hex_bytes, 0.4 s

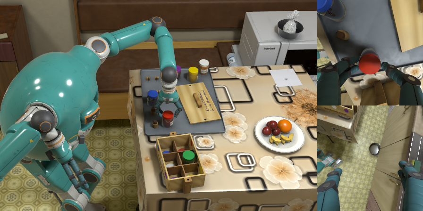R -228 1158 858, 37 92 -14, 36 -28 -89, 126, tips 0 -75 146, 12 74 147, -12 74 147. L 93 1413 1407, 3 100 -1, 98 -3 -18, 51, tips 0 34 146, 12 -34 147, -12 -34 147. Base. Camera 2241, 2 70 72, 100 -3 0

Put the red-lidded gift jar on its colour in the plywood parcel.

800800800800800800000800800800800800800800800800800800800800800800C878006B07918008FB7C38009017B7800800800
